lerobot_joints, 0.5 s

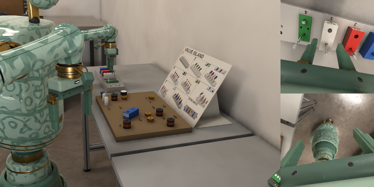R joints 142 86 -110 138 -117 127 -141, 311 -340 182, 0 0 -100, -50 -86 0, 110. L joints 125 115 -107 109 125 -124 -121, 269 591 77, 0 0 -100, -36 93 0, 43. Torso joints 289. Base. Camera 531 -1057 520, -5 94 -34, 100 6 3
{"right_j1.pos": 141.6, "right_j2.pos": 85.5, "right_j3.pos": -110.4, "right_j4.pos": 138.1, "right_j5.pos": -116.9, "right_j6.pos": 127.5, "right_j7.pos": -141.2, "right_grip.pos": 100, "left_j1.pos": 125.4, "left_j2.pos": 114.9, "left_j3.pos": -107.1, "left_j4.pos": 108.9, "left_j5.pos": 124.9, "left_j6.pos": -123.8, "left_j7.pos": -120.6, "left_grip.pos": 39, "t1.pos": 289.3, "forward.pos": 0.0, "left.pos": 0.0, "turn_left.pos": 0.0}

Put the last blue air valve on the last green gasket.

{"right_j1.pos": 141.6, "right_j2.pos": 85.5, "right_j3.pos": -110.4, "right_j4.pos": 138.1, "right_j5.pos": -116.9, "right_j6.pos": 127.4, "right_j7.pos": -141.1, "right_grip.pos": 100, "left_j1.pos": 118.6, "left_j2.pos": 106.5, "left_j3.pos": -99.9, "left_j4.pos": 122.7, "left_j5.pos": 133.8, "left_j6.pos": -124.8, "left_j7.pos": -91.3, "left_grip.pos": 42, "t1.pos": 289.4, "forward.pos": 0.0, "left.pos": 0.1, "turn_left.pos": 0.0}
